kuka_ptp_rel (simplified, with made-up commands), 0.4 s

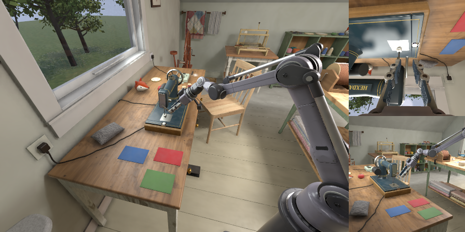R joints 2 44 125 29 61 -50, 669 74 156, 50 40 -77, -64 77 -1, 30. Camera 74 434 640, 67 -42 -61, -53 -85 0

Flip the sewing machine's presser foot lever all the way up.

PTP_REL {A1 -0.98, A2 3.54, A3 1.16, A4 -0.48, A5 -0.47, A6 0.99}
GRIP(29.6)
